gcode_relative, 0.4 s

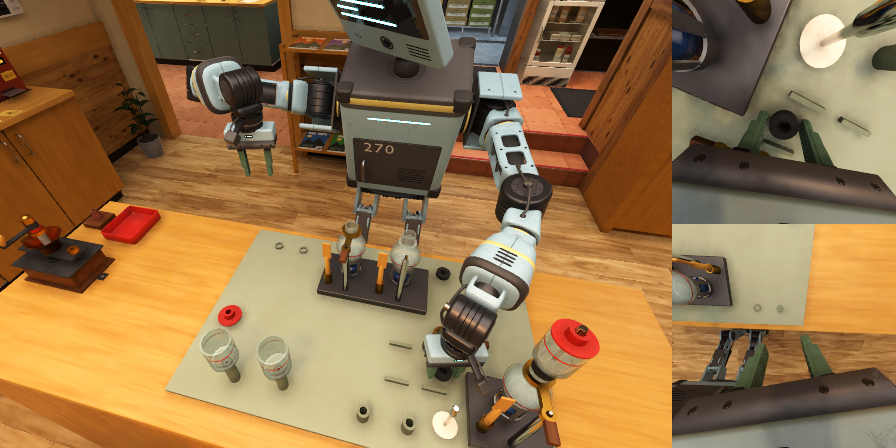R 373 -325 290, 1 1 -100, 26 -96 -1, 46. L 661 185 31, 1 -1 -100, 25 -97 1, 45. Base. Camera 1006 38 750, -71 -18 -68, -24 97 -1

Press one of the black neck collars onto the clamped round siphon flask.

T2 G91 G1 X0.0 Y-0.2 Z5.1 A0.0 B0.0 C0.0 S0.0
